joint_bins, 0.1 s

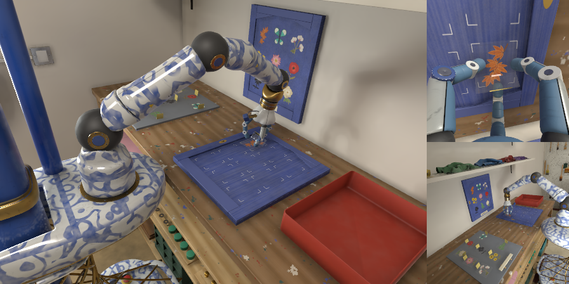R joints 20 52 25 72 -9 64 -58, 624 13 39, -9 18 -98, 53 84 11, 44, tips 0 -30 147, 26 15 147, -26 15 147. Torso joints 494. Base. Camera -54 -631 593, 50 68 -53, 81 -58 3

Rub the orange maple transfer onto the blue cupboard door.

122 123 123 137 120 118 135 79 128 128 128 128 128 128 128 128 128 128 128 128 128
